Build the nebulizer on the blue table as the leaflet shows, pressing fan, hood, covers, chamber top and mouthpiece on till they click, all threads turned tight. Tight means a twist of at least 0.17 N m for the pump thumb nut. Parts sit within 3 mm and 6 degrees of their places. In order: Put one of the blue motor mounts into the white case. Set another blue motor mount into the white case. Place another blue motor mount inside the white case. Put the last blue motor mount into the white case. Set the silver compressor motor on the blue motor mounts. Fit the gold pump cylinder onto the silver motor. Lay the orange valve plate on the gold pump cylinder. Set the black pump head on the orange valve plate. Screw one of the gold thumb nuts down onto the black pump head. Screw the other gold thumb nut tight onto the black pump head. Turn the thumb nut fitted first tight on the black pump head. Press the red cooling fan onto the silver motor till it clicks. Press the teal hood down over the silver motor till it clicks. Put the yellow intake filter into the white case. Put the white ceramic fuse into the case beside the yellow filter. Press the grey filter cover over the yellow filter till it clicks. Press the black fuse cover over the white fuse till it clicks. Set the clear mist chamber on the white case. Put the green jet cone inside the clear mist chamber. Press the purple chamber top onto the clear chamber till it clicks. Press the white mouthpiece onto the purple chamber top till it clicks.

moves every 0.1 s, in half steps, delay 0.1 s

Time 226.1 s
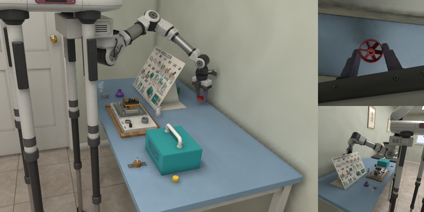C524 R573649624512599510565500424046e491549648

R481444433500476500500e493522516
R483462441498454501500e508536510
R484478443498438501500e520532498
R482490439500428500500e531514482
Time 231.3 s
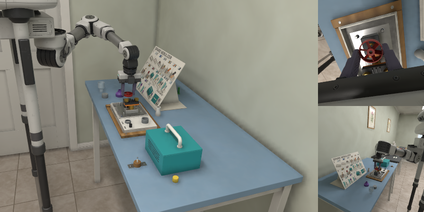C524 R470637587494599515594500535046e411560640

hold
hold
hold
R503500501
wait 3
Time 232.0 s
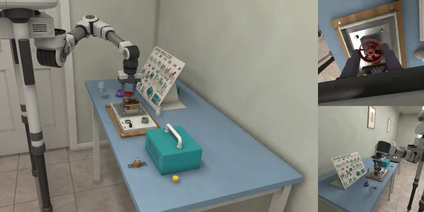C524 R470637587494599515594500535046e411560640

R499504503
R497508504
R497512504
R500512500
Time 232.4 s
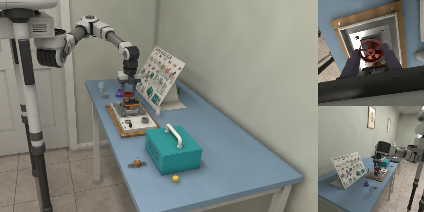C524 R470639587494599515594500535046e411561641

R500516500
R500516500
R500512500
hold
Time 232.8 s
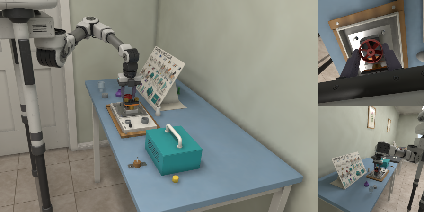C524 R470642587494599515594500535046e412562641

hold
hold
R500502500
R500506500
R500510500
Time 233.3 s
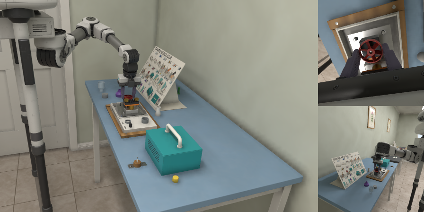C524 R470642587494599515593500535046e412562641

R500510500
R500510500
R501514502
R501518502
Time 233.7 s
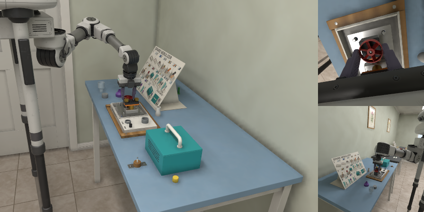C524 R470643587494599515594500535046e412563641

R500520500
R501520502
R501518502500498500500
R501518502
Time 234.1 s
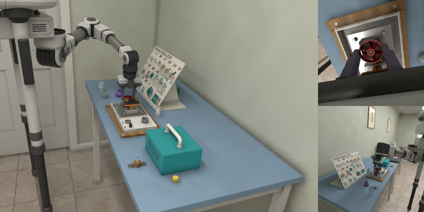C524 R470643587494599515594500535046e413563641

hold
R501514502
R501506502
R500496500
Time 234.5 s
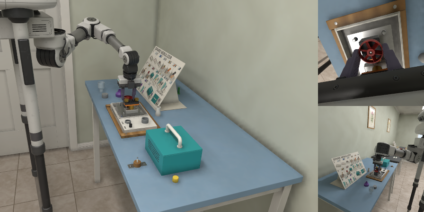C524 R470644587494599515593500536046e413563641

R500494500
hold
hold
R500494500500500500510
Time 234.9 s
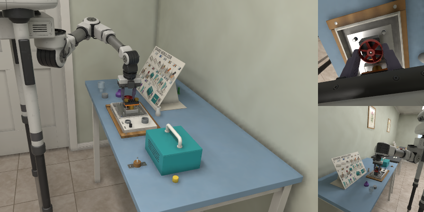C524 R470643587494599515593500536046e413563641

R500496500500500500509
hold
R500496500
hold
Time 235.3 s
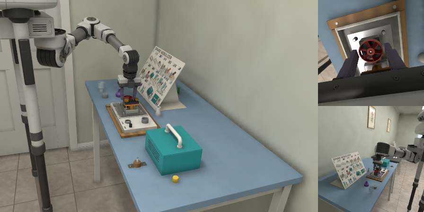C524 R470643587494599515593500536055e412562641

hold
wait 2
R500490500
R503474496
R513452474499500498500
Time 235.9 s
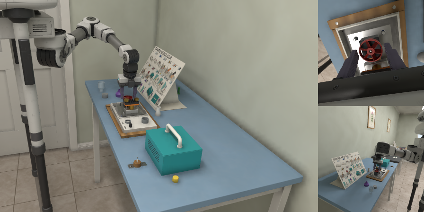C524 R470640587494599515593500536055e412561640

R526434451497500499500
R536430432497500499500
R542434419495500498500
R546446410
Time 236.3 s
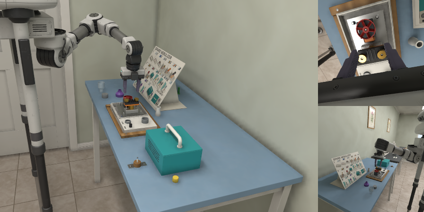C524 R477626574495599513593500536055e423555635

R549458407496500497500
R551472403496500497500
R552482400495498498479
R554492399495498498500
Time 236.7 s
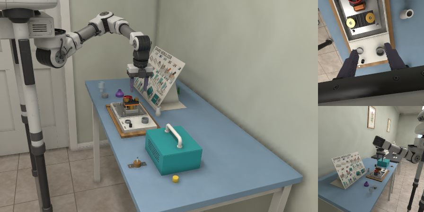C524 R487620554496599510593500537055e440552622

R554498399495500498500
R553500397496500497500
R553502397495500496500
R554502399495500496500
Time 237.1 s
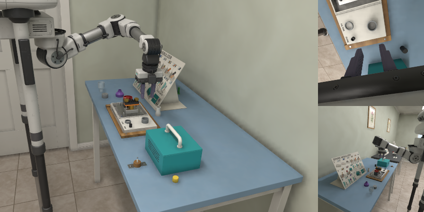C524 R499619532497600507593500537034e457553606

R554504399495500498500
R554506399495500498500
R554508399495500496500
R552508400495500496500
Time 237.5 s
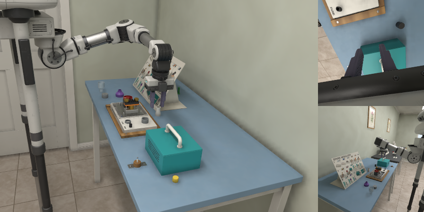C524 R510620511498600504593500537034e468557587

R552508400
R555508401496500497500
R554510404494500497500
R546508417
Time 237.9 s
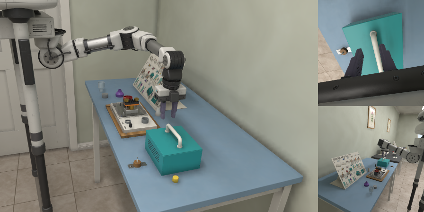C524 R522622490499600501593501537034e474562566

R534506438
R520504466
R509502491
hold
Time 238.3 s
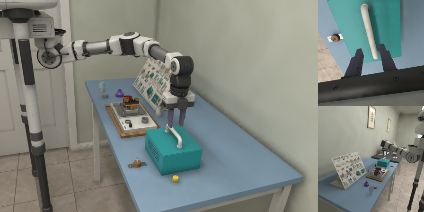C524 R526623482499600501593500537034e475564555

hold
R502522503499500498500
R503544505
R503560505
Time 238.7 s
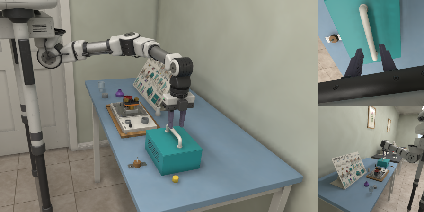C524 R526627482500600500593500537034e476566557

R502562503
R499554503
R500538500
R500520500
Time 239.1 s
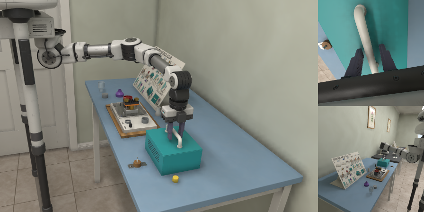C524 R527638483500600500593500537034e477571557

R500508500
hold
R500500500500500500466
hold
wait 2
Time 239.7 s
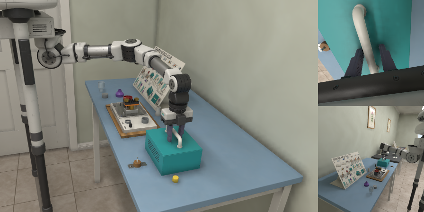C524 R526639483500600500593500537033e477572557

hold
hold
hold
hold
R500492500
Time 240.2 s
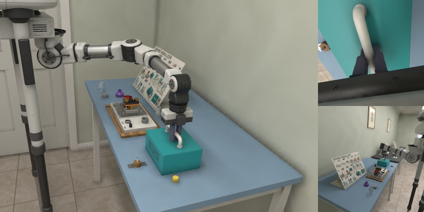C524 R526639483500600500593500537013e477572557

R499480503
R491450517
R481426536
R471410551
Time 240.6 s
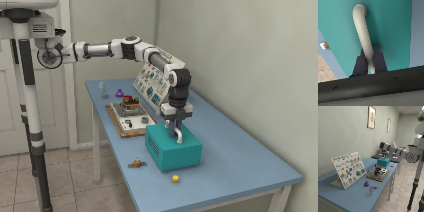C524 R525630486501600500593499537013e476566562

R465410561
R461418570
R457430579
R450446587
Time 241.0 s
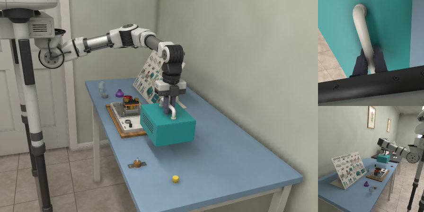C524 R517614500501600500593499537013e470556578

R447460594
R444478597
R445490599
R445496602
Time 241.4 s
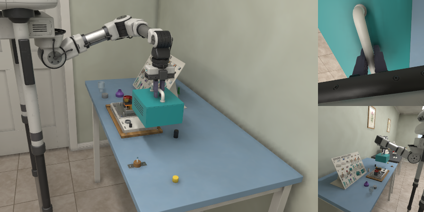C524 R505608520501600500593499537013e460551598

R445498602
R442500601
R444500600
R445500602
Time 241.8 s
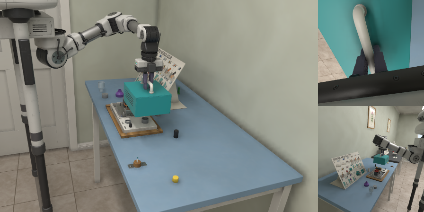C524 R493608541501600500593499537013e445550618

R445500602
R442500601e407520572
R442500601
R445506602
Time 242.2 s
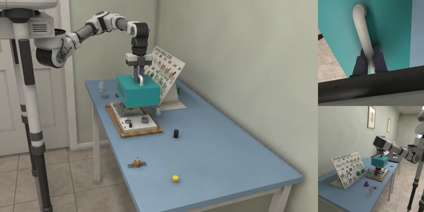C524 R481608562501600500593499537013e425554633

R450518594
R464552563501500502500
R483584530
R496588509
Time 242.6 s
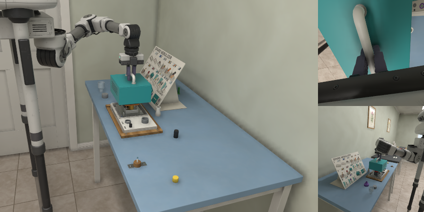C524 R474618576501600500593500537013e411561641

R499570503
R500538500
hold
hold
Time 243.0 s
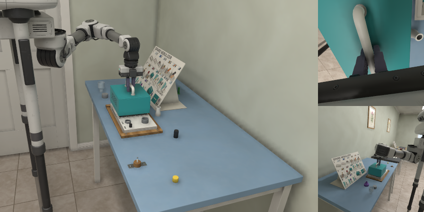C524 R474628576500600500593500537013e412566642

hold
R500502500
R499506498500502500500
R499508498
R500510500
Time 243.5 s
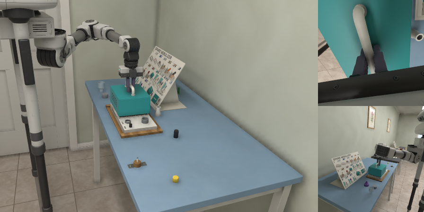C524 R474629576500600500593500536013e412566642

R500512500
R500510500
R500506500
hold
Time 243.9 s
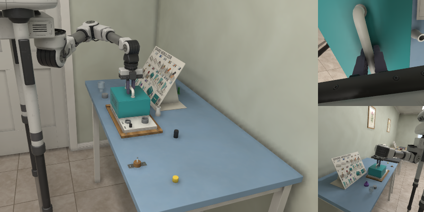C524 R474631576500600500593500536013e412567642

hold
R500504500
R500508500
R500512500
R500516500
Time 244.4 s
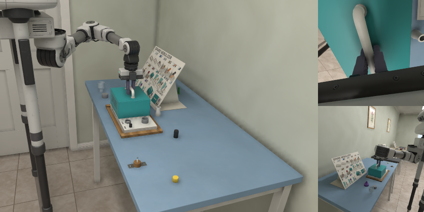C524 R474632576500600500593500536013e412567642

R500522500
R500524500
R499524498
hold
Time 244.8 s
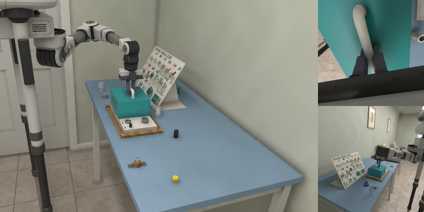C524 R474632576501600500593499536013e412567642

hold
R499508498
R499496498
R499494498
hold
